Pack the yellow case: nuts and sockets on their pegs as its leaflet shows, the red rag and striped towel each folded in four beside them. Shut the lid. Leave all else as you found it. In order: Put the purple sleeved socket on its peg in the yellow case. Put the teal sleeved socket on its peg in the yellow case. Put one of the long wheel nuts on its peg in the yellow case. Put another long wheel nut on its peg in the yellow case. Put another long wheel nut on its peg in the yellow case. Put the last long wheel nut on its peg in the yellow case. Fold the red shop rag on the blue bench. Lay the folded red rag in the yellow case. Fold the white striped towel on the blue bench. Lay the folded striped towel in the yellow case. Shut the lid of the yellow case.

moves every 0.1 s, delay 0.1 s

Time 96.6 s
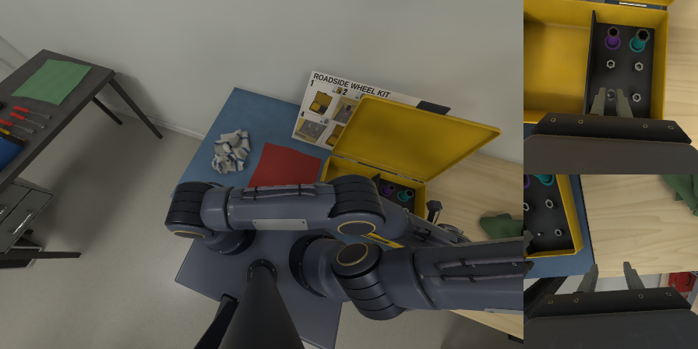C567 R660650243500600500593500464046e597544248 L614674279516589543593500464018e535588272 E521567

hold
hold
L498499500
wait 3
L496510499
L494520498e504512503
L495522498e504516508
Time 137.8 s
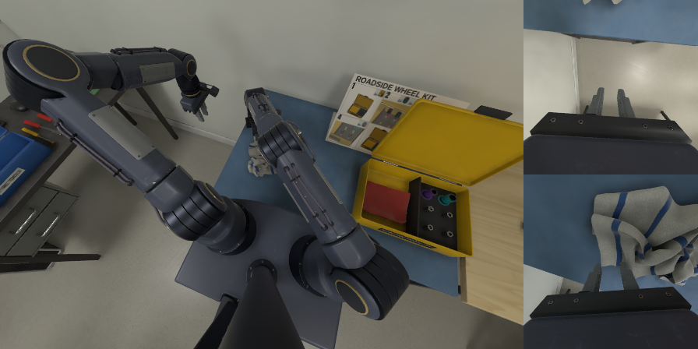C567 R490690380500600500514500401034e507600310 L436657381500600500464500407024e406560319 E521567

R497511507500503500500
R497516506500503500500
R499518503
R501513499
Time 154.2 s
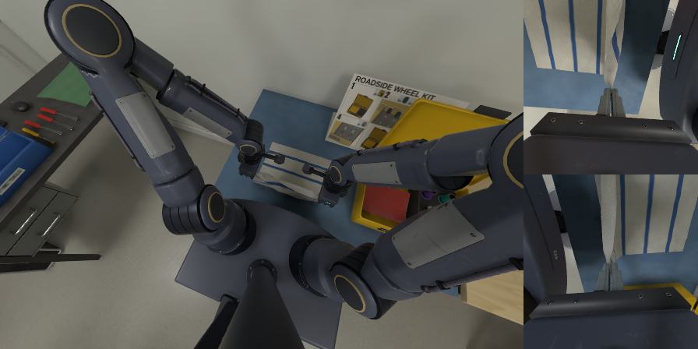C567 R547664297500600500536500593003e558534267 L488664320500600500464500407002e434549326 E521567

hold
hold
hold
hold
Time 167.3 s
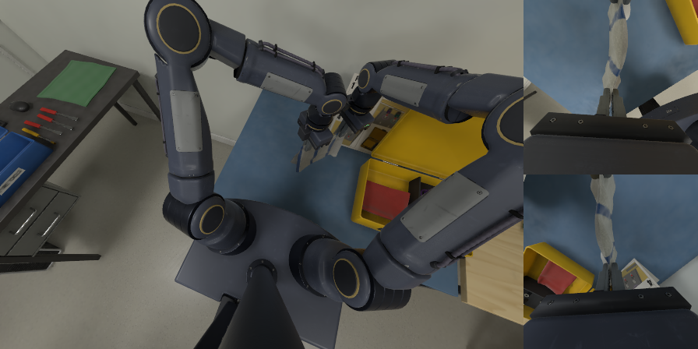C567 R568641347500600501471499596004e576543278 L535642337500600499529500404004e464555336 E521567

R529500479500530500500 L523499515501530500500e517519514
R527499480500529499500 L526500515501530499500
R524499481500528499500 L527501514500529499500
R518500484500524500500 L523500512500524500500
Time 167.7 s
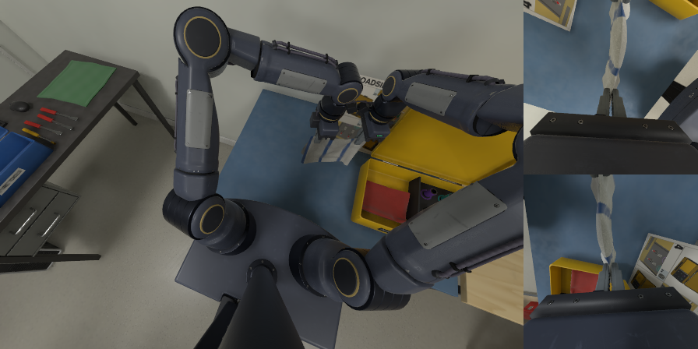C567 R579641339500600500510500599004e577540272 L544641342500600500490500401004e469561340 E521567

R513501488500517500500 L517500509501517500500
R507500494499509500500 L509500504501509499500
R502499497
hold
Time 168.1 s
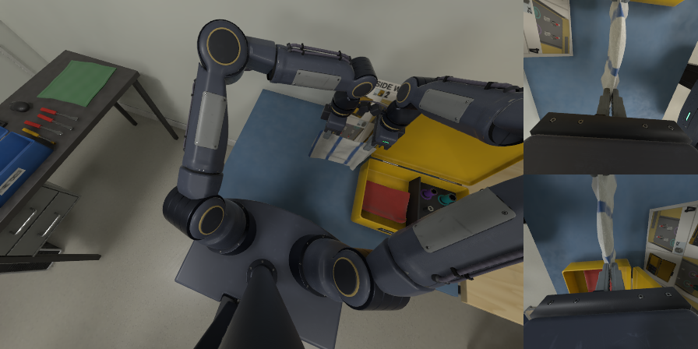C567 R585642334499600500537501593004e578539269 L552642346500600500464500407004e476566343 E521567

L498499499500500500500
hold
hold
hold
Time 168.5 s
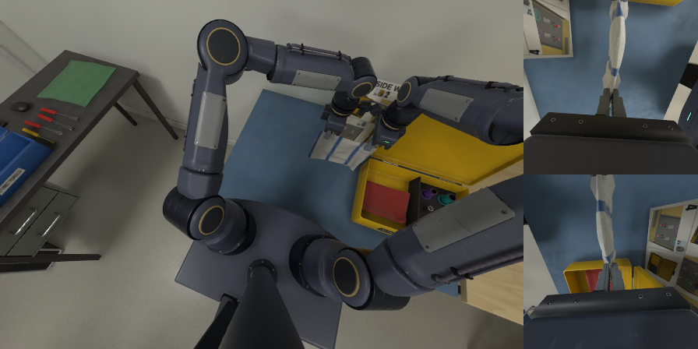C567 R585642334500600499536501593004e578539269 L552642346500600500463500407004e476566342 E521567

L499499500
R498499499
hold
hold
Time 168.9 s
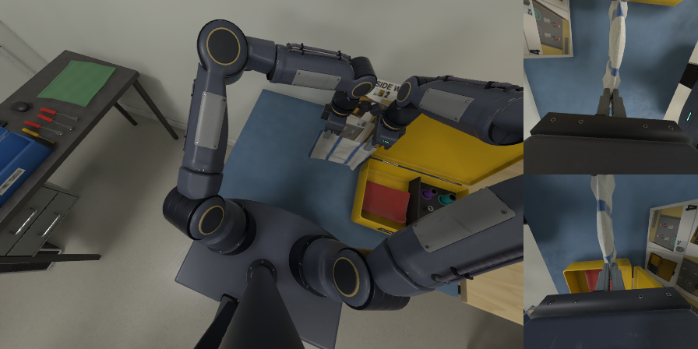C567 R585642334499600499536501593004e578539269 L552641347500600500464500407004e476566342 E521567

hold
hold
hold
hold
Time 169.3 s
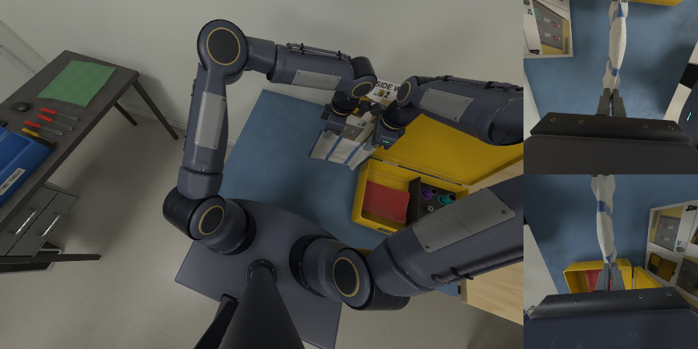C567 R585642334500600499536501593004e578539269 L552641347500600500464500407004e476566342 E521567

B499492500
B497478500
R502500498 B496463500
B495453499
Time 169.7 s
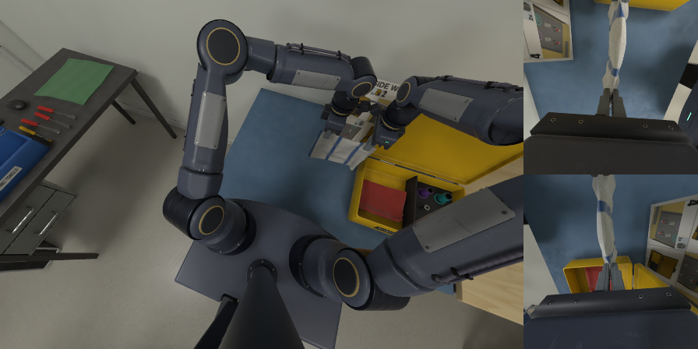C567 R586641334500600499536501593004e577539269 L553641346500600500464500407004e475566343 E521567

B494447499
B494449500
B495458500
B496471500
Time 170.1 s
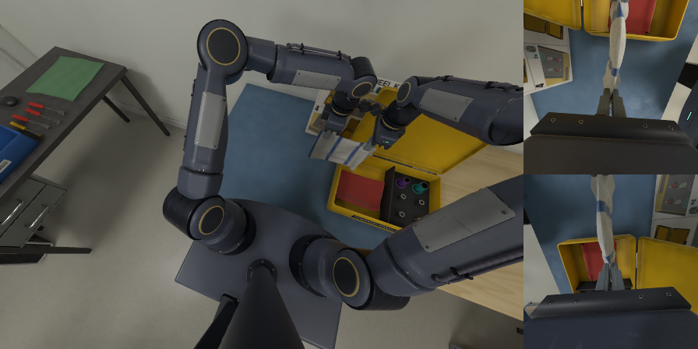C567 R585642334499600500536501593004e574539271 L552641347500600500464500407004e473566344 E521567

B498486500
hold
hold
hold
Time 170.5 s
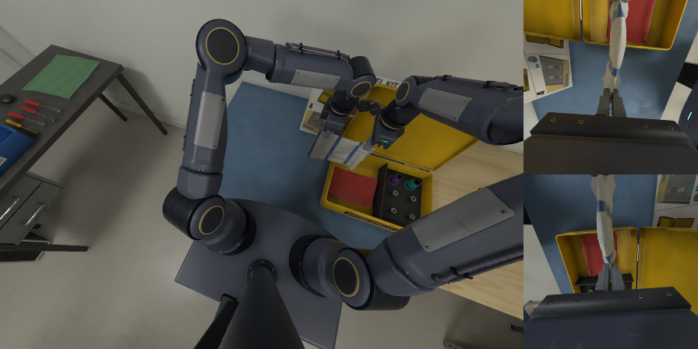C567 R585642334500600499536501593004e578539269 L552641347500600500464500407004e475566343 E521567

hold
L500499498
hold
hold
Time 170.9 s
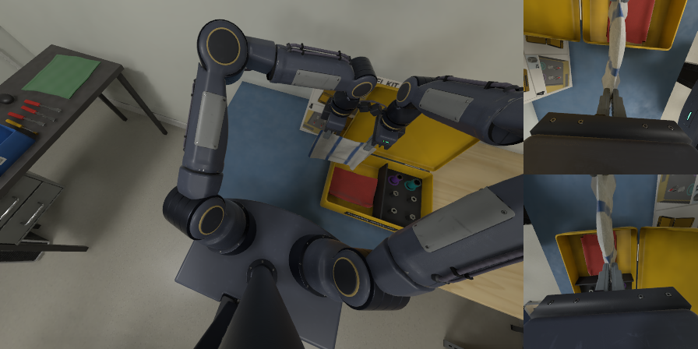C567 R585642334499600500536501593004e577539269 L552641346500600500464500407004e476566342 E521567

hold
hold
hold
hold
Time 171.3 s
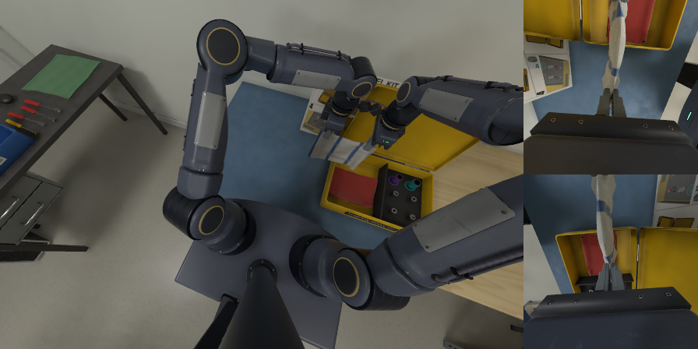C567 R585642334500600499536501593004e578539269 L552641346500600500464500407004e476566342 E521567

R519499500503500499500 L519499501503500499500
R541500502507500497500 L541500502507500497500
R558502502510500496500 L558503502509500497500
R560507501511500496500 L561507501511500496500
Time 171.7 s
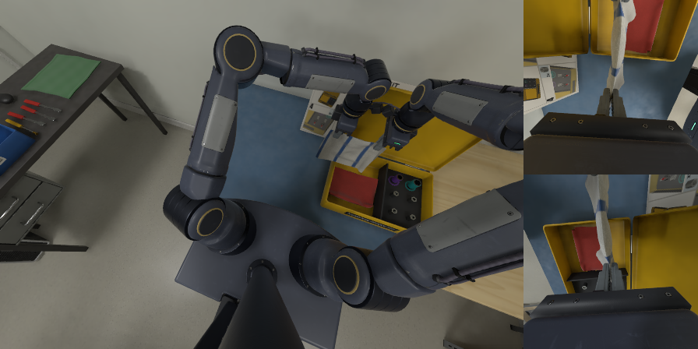C567 R597642335502600506536494593004e580540268 L564642347502600506464506407004e483567341 E521567

R553523498514500494500 L554524498515500494500e546518484
R537540493516500493500 L538540494517500493500e534516487
R515549482513500494500 L516550483513500494500e522512491
R496551471508500497500 L497551471507501496500e513508494
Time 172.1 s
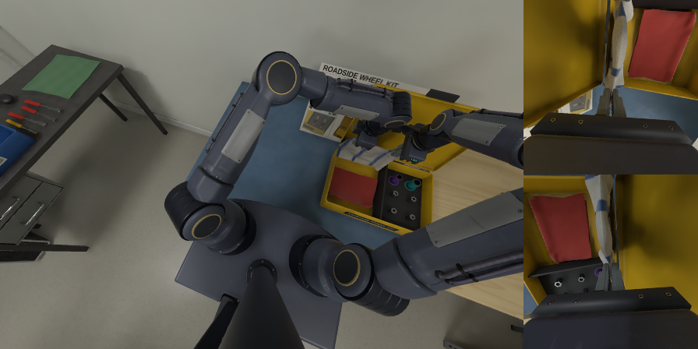C567 R617657332511596527534471589004e589544266 L584657344510596527466529411004e504575333 E521567

R484545460502500499500 L485545460e508505496
R481537454499500501500 L481538454499500500500
R483531461497500502500 L484532460496500501500
R487531470495500502500 L488531470495500502500
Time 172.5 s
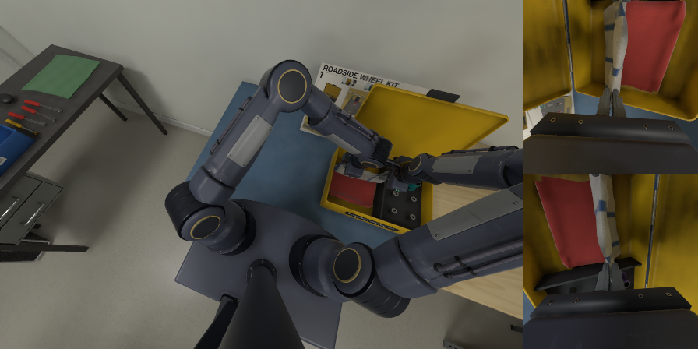C567 R610675315510596527534471589004e593547269 L578675327511596527465529411004e508577331 E521567

R490530479495500501500 L490530479495500502500
R491531480495500501500 L491531480495500502500
R493528482495500502500 L493528482495500502500
R493525483496501502500 L493526484496500502500
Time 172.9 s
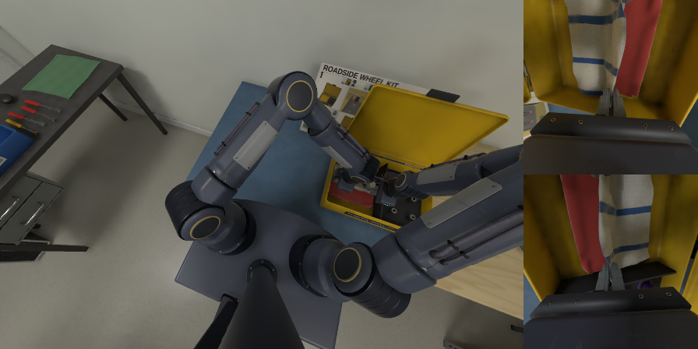C567 R607686307508597521535477591004e595552276 L575686320508597521465522409004e511582331 E521567

R495515490498501501500 L495515490
R497504496499500500500 L497504496499500500500e500506503
hold
R499499500
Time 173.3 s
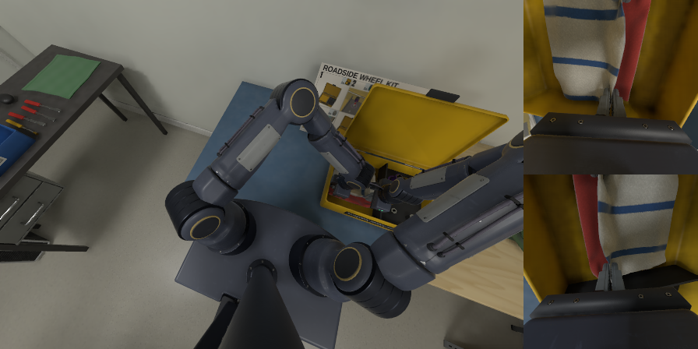C567 R606692304507598518536481591004e597557280 L573692316507598518465519408004e513586331 E521567

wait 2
L499499500
R498499499499500500521 L499499499499500500520
R497499497497500501500 L498498497498500500500
R497499494495500502500 L497499494495500502500
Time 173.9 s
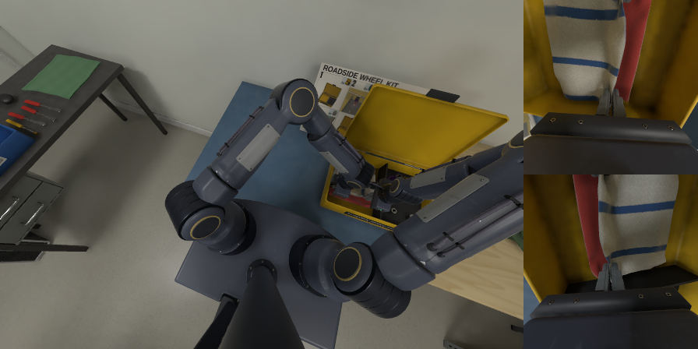C567 R606692304507598518535481592004e597557281 L573692316507598517465518408004e512587332 E521567

R496500490491500503500 L495500490491500503500
R494500486490500503500 L494501486490500503500
R492500482491500503500 L492500483491500503500
R493493482493500502500 L492493483494501503500
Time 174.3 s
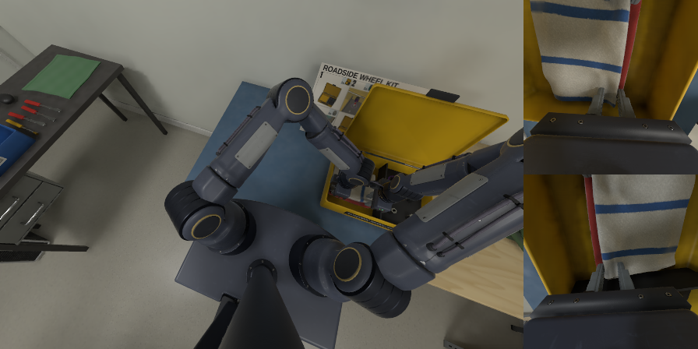C567 R604692300503600507536493593025e596557281 L572692313503600506464507407024e511589334 E521567

R495479489496500501500 L495480489497500502500
R497464495 L497465495498500500500
R499454498e484469463 L497454499e485477502
R500453500e483471462 L498452501500500500500e485478501
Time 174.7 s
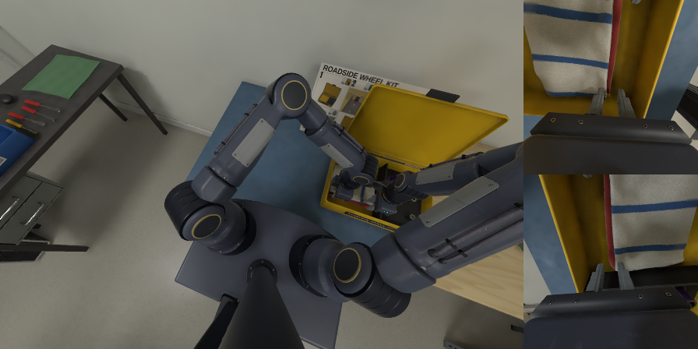C567 R603681295501600500536500593025e591546270 L570681308500600500464500407024e506582335 E521567

R500462501e486480469 L499462500
R501475500e491489481 L499476500
R500488500 L499488500
hold
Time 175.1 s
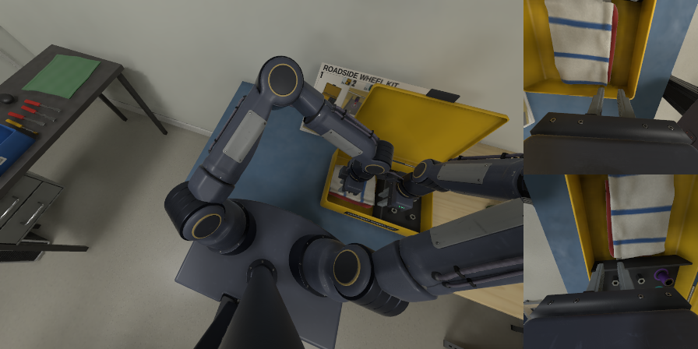C567 R603668295501600500536500593025e587540261 L570668308500600500464500407024e503577335 E521567

hold
hold
R501485503502508503540 L488488510500500500536
R503469507504517505540 L476477521500499500500
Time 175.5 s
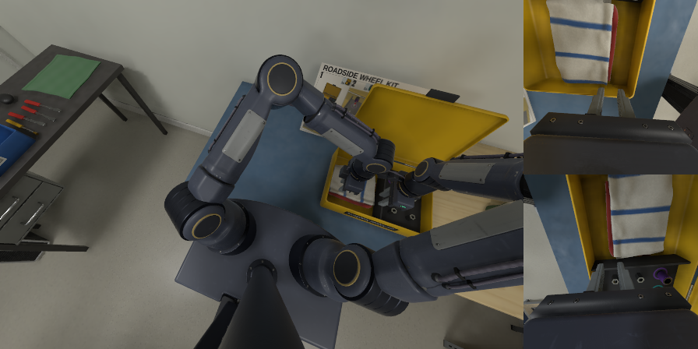C567 R603667295500600500536500593025e586540261 L570667308500600500464500407024e503577335 E521567

R504458509505522506540 L462474526500496500500
R505453512506526507540 L452478526500492500500e450479513
R506452514506527508540 L445486524500489500500e447481511
R507452517506527508540 L441493523500487500500e445481506
